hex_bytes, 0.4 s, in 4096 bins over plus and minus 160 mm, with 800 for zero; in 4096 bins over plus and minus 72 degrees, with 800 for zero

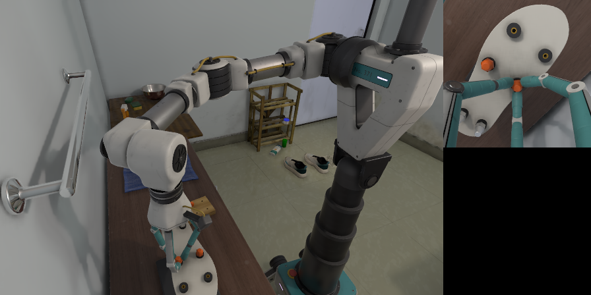R -102 523 343, 0 100 0, -86 0 -52, 11, tips 0 -12 199, 11 6 199, -10 6 199. Base. Camera 701, 0 54 84, 100 0 0

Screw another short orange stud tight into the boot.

8018007FA804805D18FFF8008467DE7B27D37D584B7C67CC800800800
